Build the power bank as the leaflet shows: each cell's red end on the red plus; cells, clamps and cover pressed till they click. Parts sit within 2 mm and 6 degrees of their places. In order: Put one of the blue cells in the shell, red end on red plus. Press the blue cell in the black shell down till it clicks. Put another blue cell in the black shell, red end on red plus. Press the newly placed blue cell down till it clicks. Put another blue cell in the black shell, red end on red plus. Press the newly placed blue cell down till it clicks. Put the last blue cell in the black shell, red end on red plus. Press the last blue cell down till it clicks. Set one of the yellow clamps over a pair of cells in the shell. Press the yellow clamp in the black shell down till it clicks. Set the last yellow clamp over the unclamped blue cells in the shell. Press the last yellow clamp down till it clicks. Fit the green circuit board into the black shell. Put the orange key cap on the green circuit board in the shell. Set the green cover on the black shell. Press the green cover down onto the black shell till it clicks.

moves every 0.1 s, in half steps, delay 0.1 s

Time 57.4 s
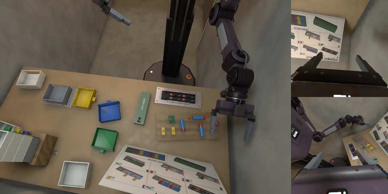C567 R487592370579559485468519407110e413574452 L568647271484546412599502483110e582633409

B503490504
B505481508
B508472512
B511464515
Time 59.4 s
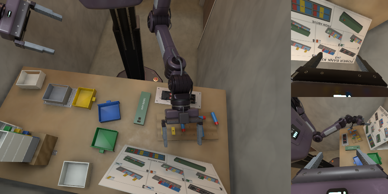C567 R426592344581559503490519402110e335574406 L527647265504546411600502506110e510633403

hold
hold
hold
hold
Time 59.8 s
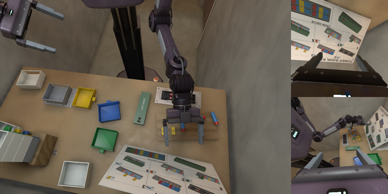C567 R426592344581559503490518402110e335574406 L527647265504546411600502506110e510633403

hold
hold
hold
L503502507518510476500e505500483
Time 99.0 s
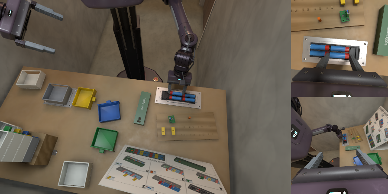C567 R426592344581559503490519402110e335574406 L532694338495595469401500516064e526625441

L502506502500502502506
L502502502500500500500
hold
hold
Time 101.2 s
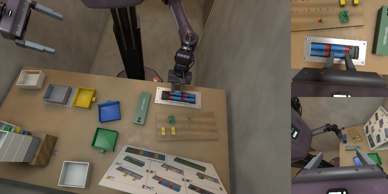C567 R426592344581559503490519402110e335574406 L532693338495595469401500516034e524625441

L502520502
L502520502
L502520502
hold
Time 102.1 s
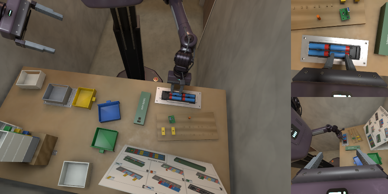C567 R426592344581559503490519402110e335574406 L532694338495595469401500516034e524625441

L486440470498496500500
L475452439498492500500
L467470412500490500500
L463482399500490500500
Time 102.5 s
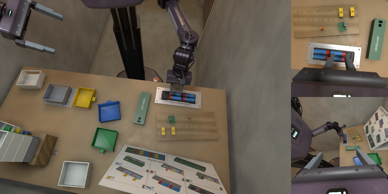C567 R426592344581559503490518402110e335574406 L528683328496595468401500512028e522630430

L461490397498490500500
L463498399496490499500
L463502401496490501500
L464512403498490502500
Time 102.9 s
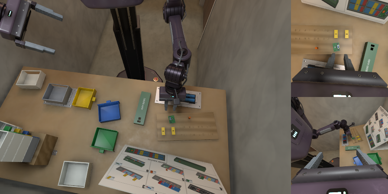C567 R426592343581559503490519402110e335574406 L519682305499594467400500504028e529633409

L467522412498490500500
L477534438498492500500
L491540468
L500526490
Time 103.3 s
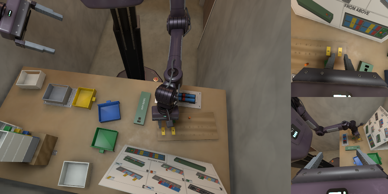C567 R426592343581559503490519402110e335574406 L513688288501594466400501497028e531632394

L500508500498500502500
hold
hold
L502516500
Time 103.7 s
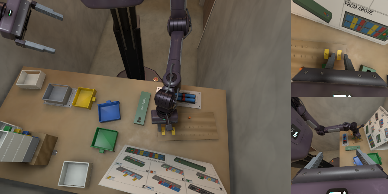C567 R426592344581559503490518402110e335574406 L513690287501594466400500497028e531632394

L500532498
L503534496
L502526498500502500480
L502514500
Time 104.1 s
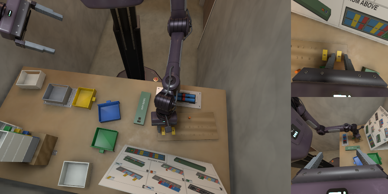C567 R426592344581559503490519402110e335574406 L513696286501594466400500497028e532632393

L502504500498500500500
hold
hold
hold
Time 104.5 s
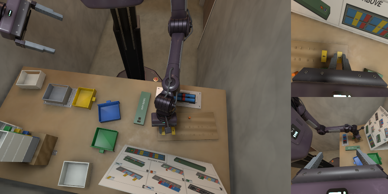C567 R426592344581559503490518402110e335574406 L513697286501594465400500498015e532632392

L502496502
L500484502
L501468504
L510450514500502500500
L522440530500504500500
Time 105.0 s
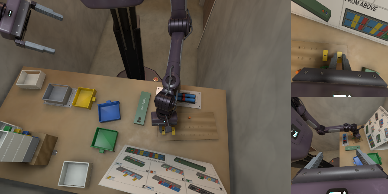C567 R426592344581559503490519402110e335574406 L513691287501594465400500498015e532632395

L544448555500506500500
L565466579502510500500
L575484590502510500500
L575494592500510500500
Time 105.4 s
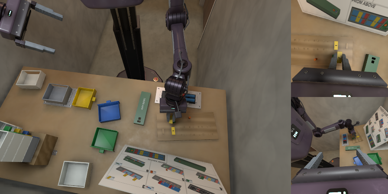C567 R426592344581559503490519402110e335574406 L525682302499594465400500504015e528633410

L575502592500510500500
L575508592502510500500
L573516588502510500500e456492534
L566524581500510500500e476492527
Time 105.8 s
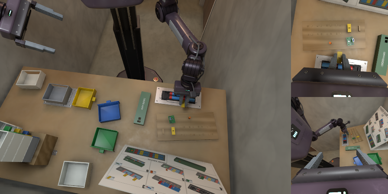C567 R426592344581559503490519402110e335574406 L542684322496594466401500512015e517632422

L549534560500508500500e500494524
L529538537e517496523
L514526516500502500500e516498515
L505508505e506498503
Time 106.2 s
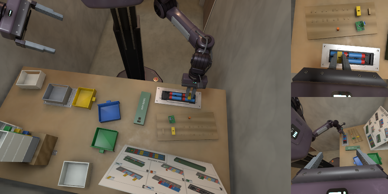C567 R426592344581559503490519402110e335574406 L549691331495594466401500516015e518631427

L502500502e502500498
hold
hold
L501504506
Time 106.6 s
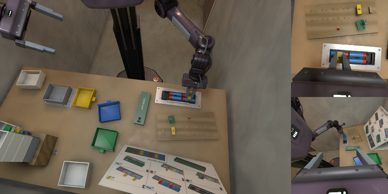C567 R426592344581559503490519402110e335574406 L549691331495594466401500517015e518631427

L501508506498498502500
L500510500
L499512496500500500500
L500512498
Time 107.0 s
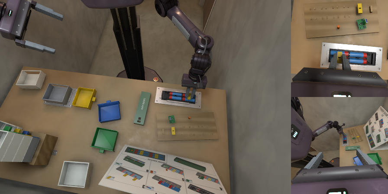C567 R426592344581559503490518402110e335574406 L549693331495594465401500516015e519630428

L502512500
hold
hold
hold
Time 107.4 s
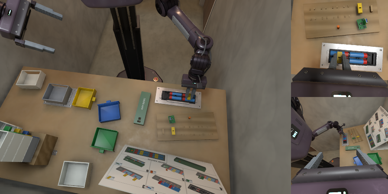C567 R426592344581559503490518402110e335574406 L549693331495593465401500516015e520630428

L502504502
L502488502
L500482502
L500484502
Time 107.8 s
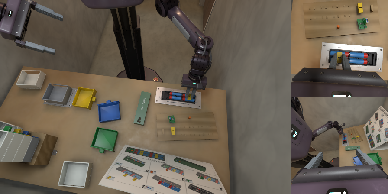C567 R426592344581559503490519402110e335574406 L549692331494594465401500516015e519630428

hold
hold
L502498500
hold
hold
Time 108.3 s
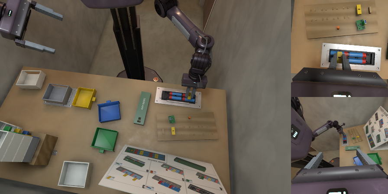C567 R426592344581559503490518402110e335574406 L549691331494594465401500516015e518630427

L502504502
L502508502
L502510502
L502508502
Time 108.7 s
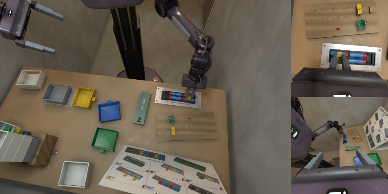C567 R426592344581559503490519402110e335574406 L549692331494594465401500516015e519630428

L502508502
L502510502
hold
hold
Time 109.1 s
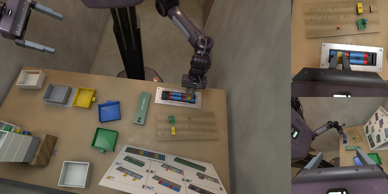C567 R426592344581559503490518402110e335574406 L549693331495594465401500516015e520630428

hold
hold
L502504500500500500510
L502504500500500500507
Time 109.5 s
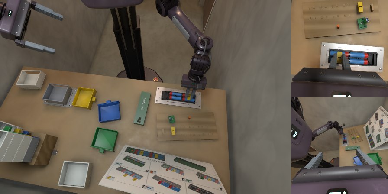C567 R426592344581559503490519402110e335574406 L549694331494594465401500516015e520630428

hold
L502502500
L502496500
L500486498
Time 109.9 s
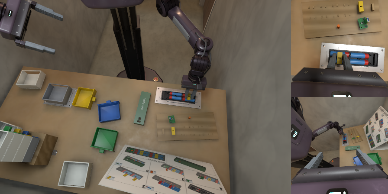C567 R426592344581559503490519402110e335574406 L549694331494594466401500516022e520630428

L499476494
L499482494
hold
hold
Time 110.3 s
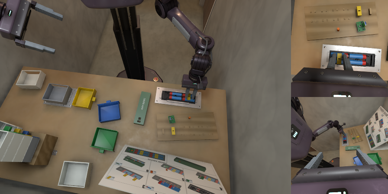C567 R426592344581559503490519402110e335574406 L548691329495594465401500516022e519631426

hold
L502498502500500500486
hold
hold
hold
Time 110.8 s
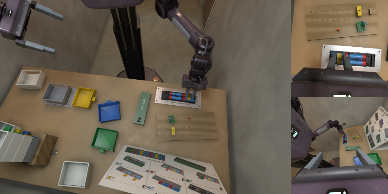C567 R426592344581559503490519402110e335574406 L549691330495594466401500516022e519631426

hold
hold
L502502502
L502506502
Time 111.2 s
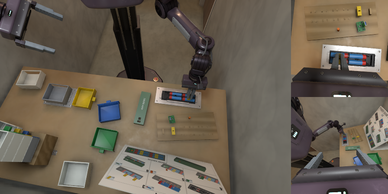C567 R426592344581559503490519402110e335574406 L549691329495594466401500516005e519631426

L502508502
L502512502
L502516502
L499518504
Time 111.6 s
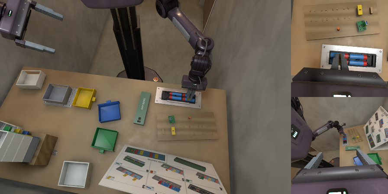C567 R426592344581559503490518402110e335574406 L549693329495594465401500516005e520631427

L499524504
hold
L499522504502500502500
hold
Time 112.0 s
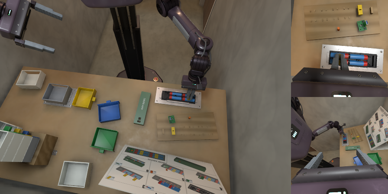C567 R426592344581559503490518402110e335573406 L549693329495593464401501516005e521630427

hold
L500504502
L498482500502500502523
L490456484502496500500
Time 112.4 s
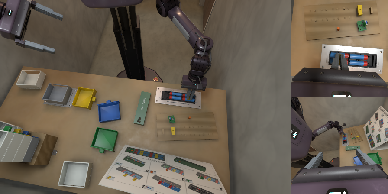C567 R426592344581559503490519402110e335574406 L548693330494594465401500516005e519631426

L479438464502494500500
L459450435500490500500
L445470411500488500500
L440488400502488500500
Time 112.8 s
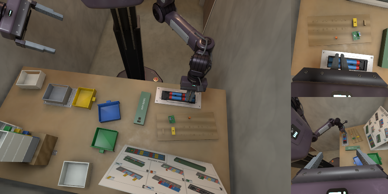C567 R426592344581559503490518402110e335574406 L542682318496594465401500510005e519633417

L443496396500488500500
L445510398500488500500
L449522407500488500500
L466534434498492500500
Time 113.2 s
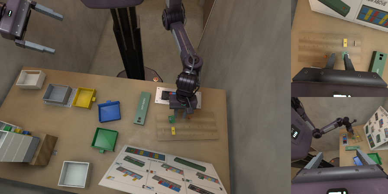C567 R426592344581559503490519402110e335574406 L529683295499594466400500501028e529633401

L483542465498496500500
L494528487
hold
L502500502
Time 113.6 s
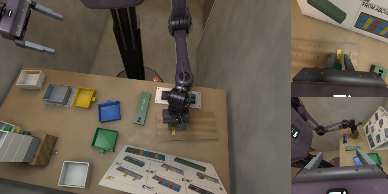C567 R426592344581559503490519402110e335574406 L525690288501594466400500498028e532632396

hold
L502502500
L503516496
L503530494
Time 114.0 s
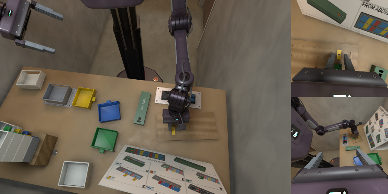C567 R426592344581559503490519402110e335574406 L525690288501594466400500498028e533632395

L503534494
L501526496500500500480
L502514498
L502504502
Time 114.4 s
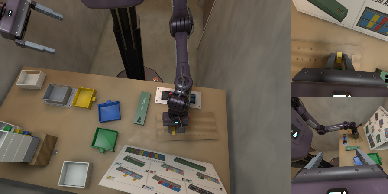C567 R426592344581559503490519402110e335574406 L525697286501594466400500498028e533632393

hold
hold
hold
L502498502
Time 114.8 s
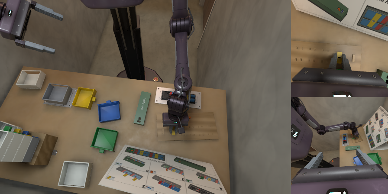C567 R426592344581559503490519402110e335574406 L525697286501594466400500498015e533632393

L502484500
L501468504
L503448519500502502500
L506438541500504500500
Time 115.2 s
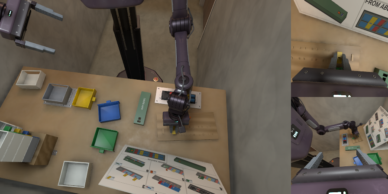C567 R426592344581559503490519402110e335574406 L525691288500594466400500499015e532632396

L511448576500508500500
L514470607500512500500
L516488622500512500500
L517498624500512500500
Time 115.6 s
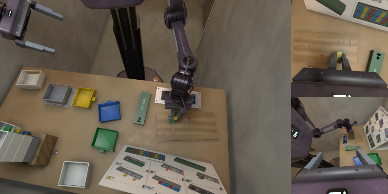C567 R426592344581559503490519402110e335574406 L528683308498594466400500506015e527633416

L518512620500512500500
L515522612502512500500
L512534583502510500500
L507540550500506500500
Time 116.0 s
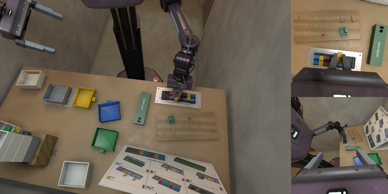C567 R426592344581559503490518402110e335574406 L531687331495594466401500514015e525627436

L505528523500504500500
hold
hold
hold
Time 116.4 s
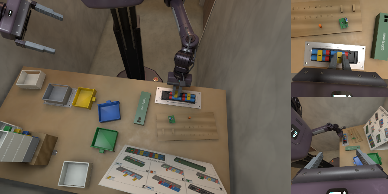C567 R426592344581559503490519402110e335574406 L531691334495594466401500516015e527626439

L500504502
L502510502
L502512502
L502510502
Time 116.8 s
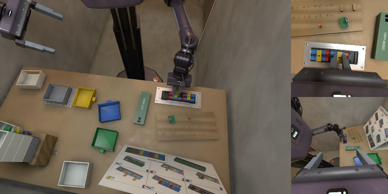C567 R426592344581559503490519402110e335574406 L531693334495594466401500516015e528626439

L502510502
L502510502
L502512502
hold
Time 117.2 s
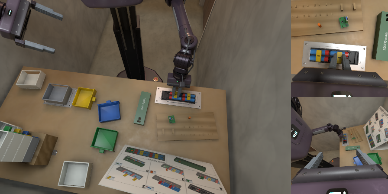C567 R426592344581559503490518402110e335574406 L531693334495594466401501516015e529625439

hold
L502504502
L504498503
hold
L502498502
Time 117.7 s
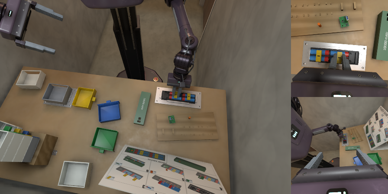C567 R426592343581559503490519402110e335574406 L531693334495594467401500516015e528626438

L500506502
L500510502
L502506500
hold
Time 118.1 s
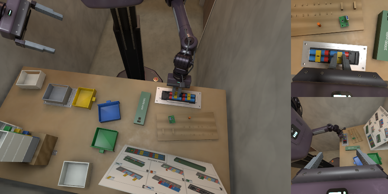C567 R426592344581559503490518402110e335574406 L531694334495594466401500516015e529626438

hold
L502504502500500500510
L502504502500500502507
hold
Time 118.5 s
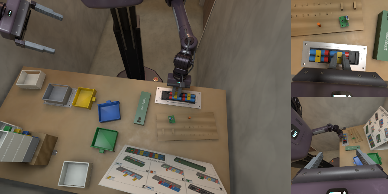C567 R426592344581559503490519402110e335574406 L531694334494594466401500516016e529626438

L502504502500500500500
hold
hold
L500492500
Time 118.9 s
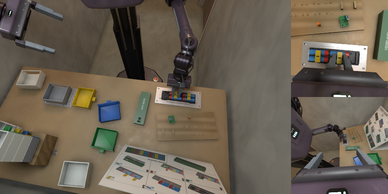C567 R426592344581559503490519402110e335574406 L531695334495594466401500516022e529626439

L499480496
L499478494
L501488496
hold
